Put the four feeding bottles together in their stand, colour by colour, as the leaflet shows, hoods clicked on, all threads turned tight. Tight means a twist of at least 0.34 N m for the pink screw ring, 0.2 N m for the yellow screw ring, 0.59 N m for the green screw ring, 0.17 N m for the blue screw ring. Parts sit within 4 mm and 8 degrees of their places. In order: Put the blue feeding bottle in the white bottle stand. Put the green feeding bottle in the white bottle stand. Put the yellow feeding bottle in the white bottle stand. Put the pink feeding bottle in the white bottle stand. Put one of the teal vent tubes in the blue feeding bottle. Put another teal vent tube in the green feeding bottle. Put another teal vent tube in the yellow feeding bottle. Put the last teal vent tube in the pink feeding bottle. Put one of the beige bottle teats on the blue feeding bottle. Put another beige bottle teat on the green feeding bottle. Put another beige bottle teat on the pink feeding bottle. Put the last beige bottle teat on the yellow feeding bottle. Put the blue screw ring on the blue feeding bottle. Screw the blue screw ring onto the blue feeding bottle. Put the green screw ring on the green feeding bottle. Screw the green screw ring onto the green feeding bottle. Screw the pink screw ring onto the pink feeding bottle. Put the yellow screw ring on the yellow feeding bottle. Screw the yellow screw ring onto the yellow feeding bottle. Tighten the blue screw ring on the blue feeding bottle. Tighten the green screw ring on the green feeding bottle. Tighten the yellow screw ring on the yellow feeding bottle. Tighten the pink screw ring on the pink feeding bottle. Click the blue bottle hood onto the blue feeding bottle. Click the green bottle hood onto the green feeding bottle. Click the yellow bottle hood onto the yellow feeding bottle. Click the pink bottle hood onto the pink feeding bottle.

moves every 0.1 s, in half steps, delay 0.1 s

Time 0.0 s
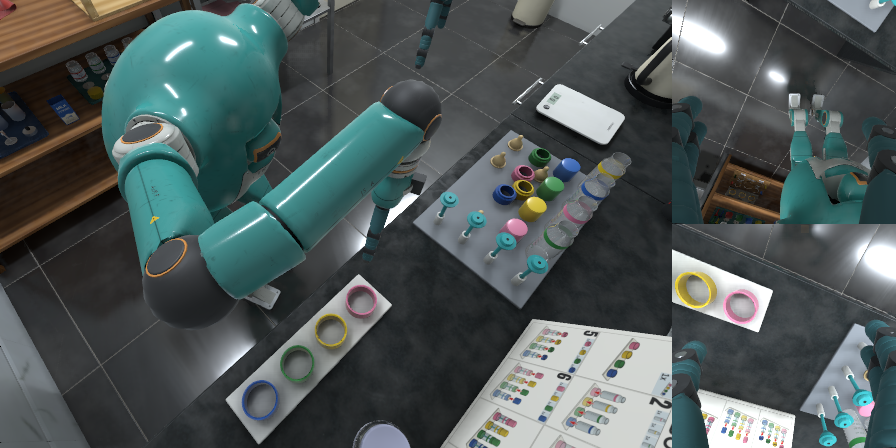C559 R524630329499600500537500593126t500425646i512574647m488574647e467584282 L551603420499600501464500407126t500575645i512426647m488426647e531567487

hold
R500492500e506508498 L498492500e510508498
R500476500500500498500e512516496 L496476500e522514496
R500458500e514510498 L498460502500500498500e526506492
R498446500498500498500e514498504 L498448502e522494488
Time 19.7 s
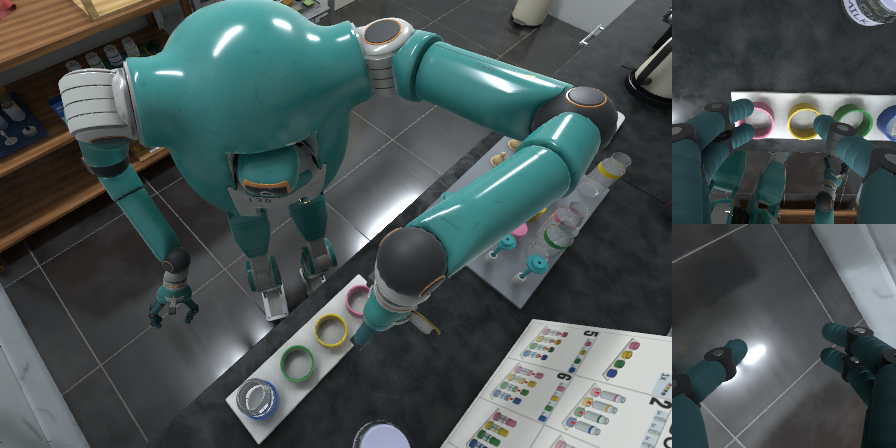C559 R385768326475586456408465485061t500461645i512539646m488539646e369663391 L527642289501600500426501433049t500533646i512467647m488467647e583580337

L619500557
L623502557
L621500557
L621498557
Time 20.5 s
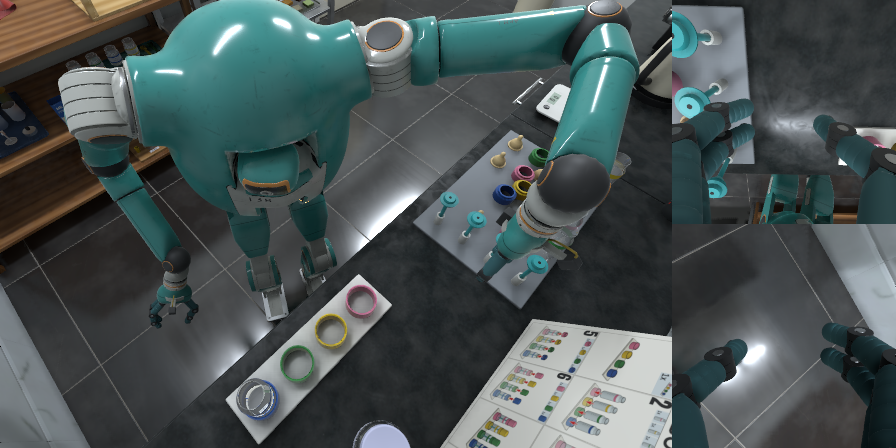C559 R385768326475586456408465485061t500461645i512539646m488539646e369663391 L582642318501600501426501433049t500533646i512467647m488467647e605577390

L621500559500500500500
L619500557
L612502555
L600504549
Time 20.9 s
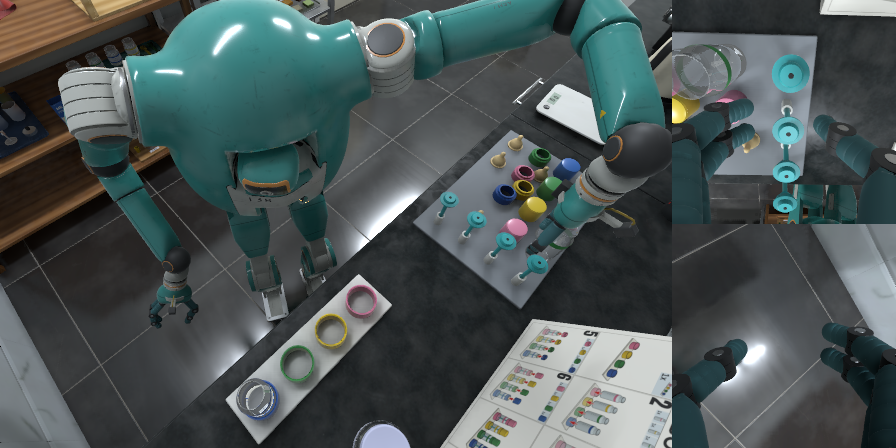C559 R385768326475586456408465485061t500461645i512539646m488539646e369663391 L608642331500600500426500433049t500533646i512467647m488467647e604575405

L574506535
L544508520
L520504510
hold
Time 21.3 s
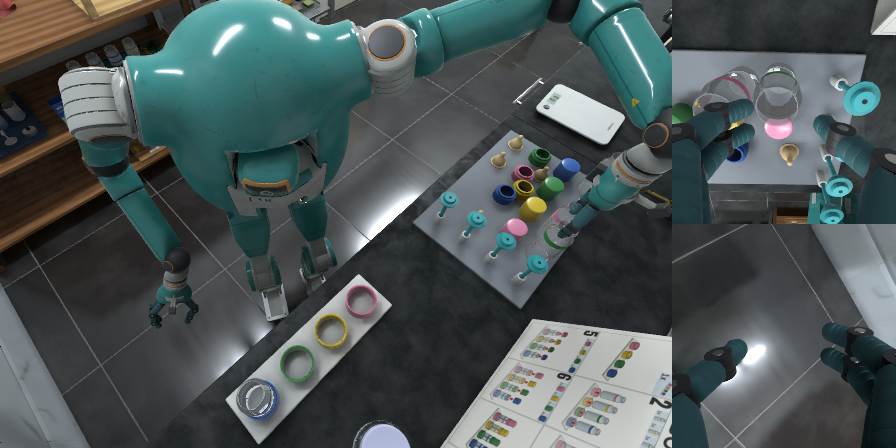C559 R385768326475586456408465485061t500461645i512539646m488539646e369663391 L622643338500600501426500433049t500533646i512467647m488467647e603574408

L500500500
hold
hold
hold
L498500498500512500500
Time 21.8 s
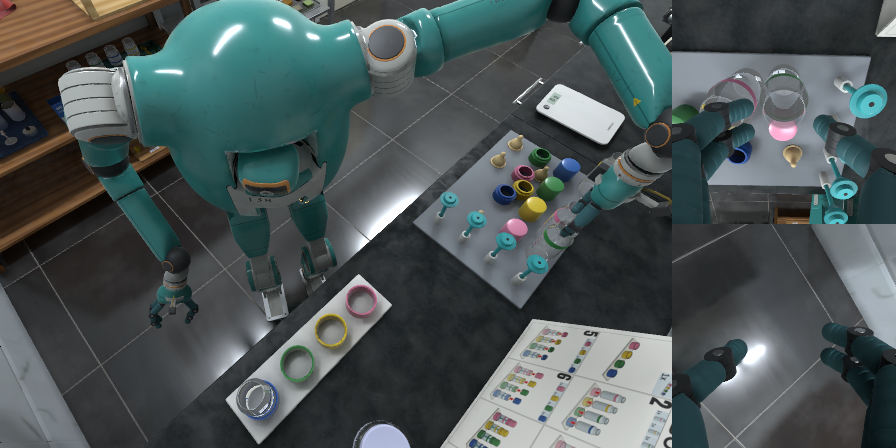C559 R385768326475586456408465485061t500461645i512539646m488539646e369663391 L622644338500600501426500433049t500533646i512467647m488467647e603574409

L500502498500526500500
L500504498500548500500
L500506498500568498500
L500508500500574498500
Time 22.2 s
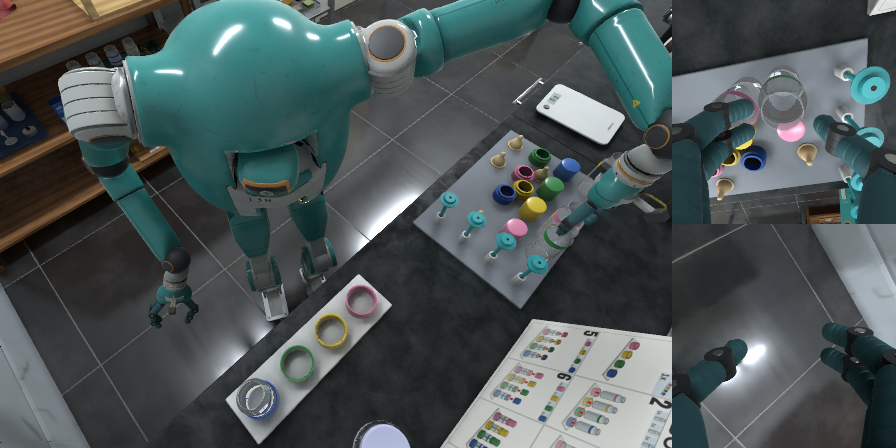C559 R385768326475586456408465485061t500461645i512539646m488539646e369663391 L622644338500600500410500455049t500533646i512467647m488467647e603574408

L500510500500568500500
L500514500500546500500
L500522500500526500500
L500528500
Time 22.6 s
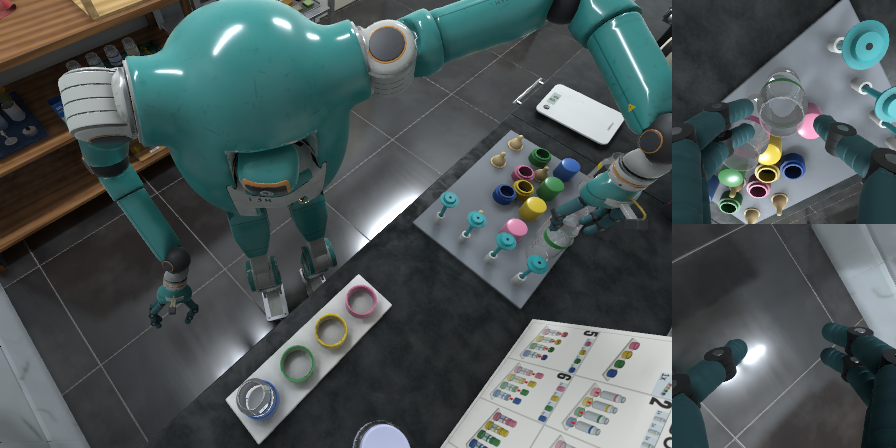C559 R385768326475586456408465485061t500461645i512539646m488539646e369663391 L622647338501600500400501497049t500533646i512467647m488467647e603574408

L500526500
L500516500
hold
hold
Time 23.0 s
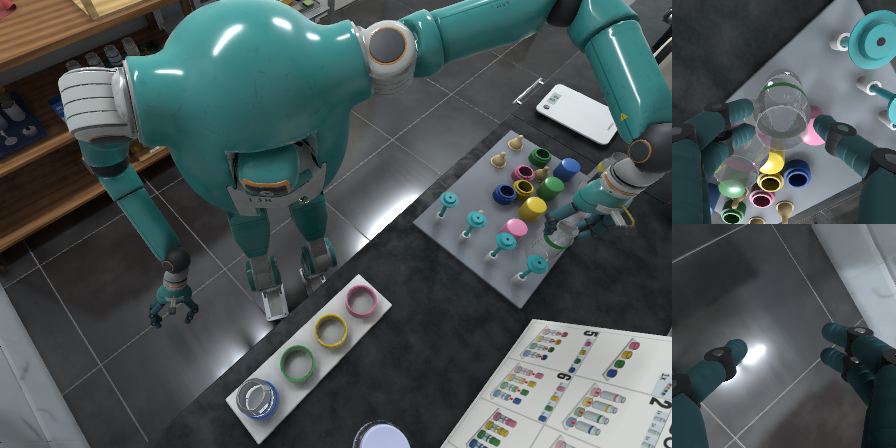C559 R385768326475586456408465485061t500461645i512539646m488539646e369663391 L622651338500600500400500499049t500533646i512467647m488467647e604575407

hold
Lt500495500i500506500m500506500
hold
Lt500495500i500506500m500506500
Lt500495500i500506500m500506500
Lt500495500i500506500m500506500
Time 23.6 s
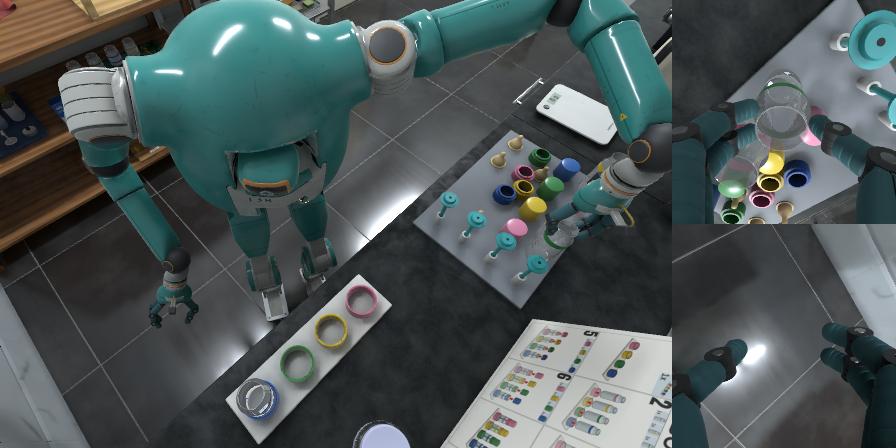C559 R385768326475586456408465485061t500461645i512539646m488539646e369663391 L622651338500600500400500499039t500529646i512473647m488473647e604575407

Lt500499500i500506500m500501500
Lt500496499i500503499m500503499
Lt500491497i500506498m500507498
Lt500486496i500509497m500510497
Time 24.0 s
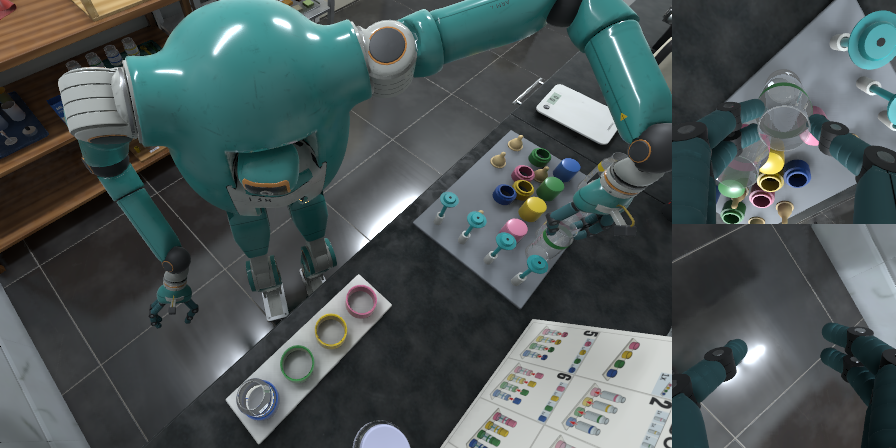C559 R385768326475586456408465485061t500461645i512539646m488539646e369663391 L622651338500600500400500499035t500528646i512476647m488475647e604575407

Lt500485496i500510497m500510497
L500490500t500486496m500511497
L500474500i500511497
L500444500
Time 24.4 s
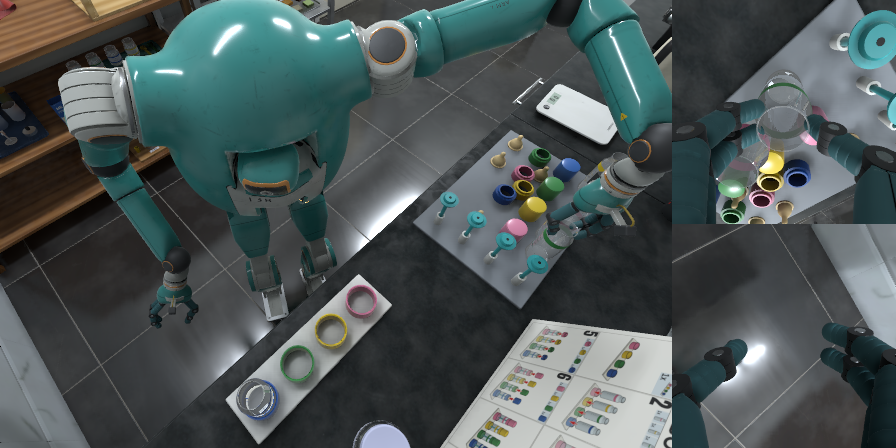C559 R385768326475586456408465485061t500461645i512539646m488539646e369663391 L622651338500600500400500499033t500526645i512476647m488476647e604575407

L500412500
L498394500500498500500
L494394498500494500500
L476418490500492500500
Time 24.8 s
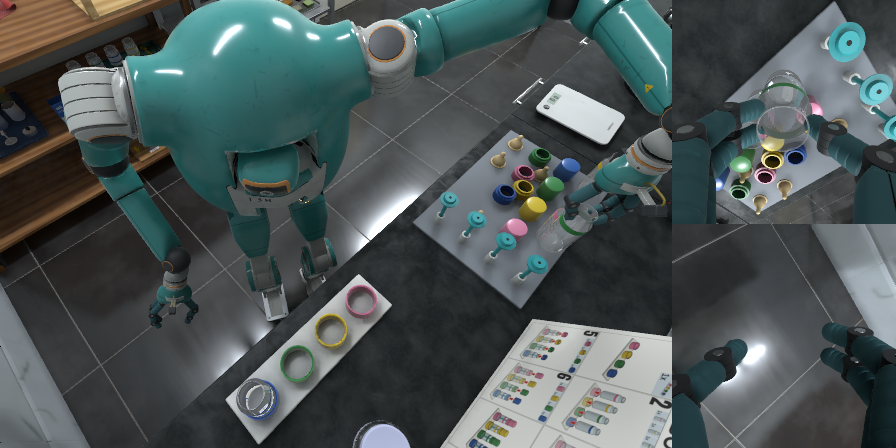C559 R385768326475586456408465485061t500461645i512539646m488539646e369663391 L622633338501600500400501499033t500526645i512476647m488476647e602573409

L446454476500492502500
L414480463502490502500
L390494451502490500500
L376500445500490500500
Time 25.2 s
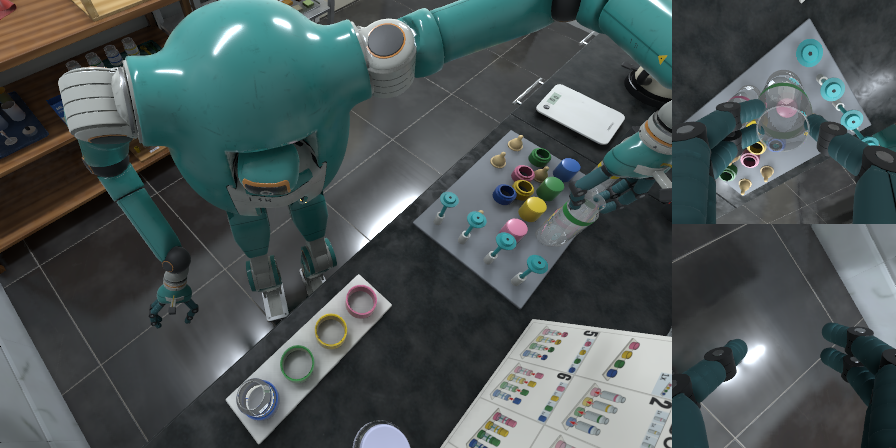C559 R385768326475586456408465485061t500461645i512539646m488539646e369663391 L611621333500600500400500492033t500526645i512476647m488476647e603573406

L374500445500490502500e505504430
L372502445500490502500e501504414
L372502445500490502500
L372506445500490502500
